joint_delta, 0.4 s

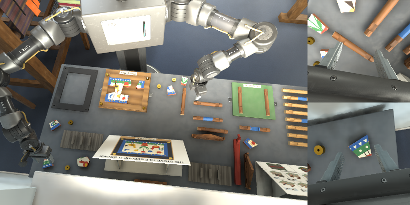R joints 93 58 -121 81 -44 -7 -53, 599 -533 56, 36 -8 -93, -22 -98 0, 64. L joints 105 50 -119 135 -71 -6 89, 376 315 122, 0 0 -100, 99 12 0, 67. Torso joints 689. Base. Camera 788 3 1179, -34 7 -94, 17 99 1

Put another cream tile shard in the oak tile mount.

R451467502431542521483500 L500500500501500500501500 B500500500
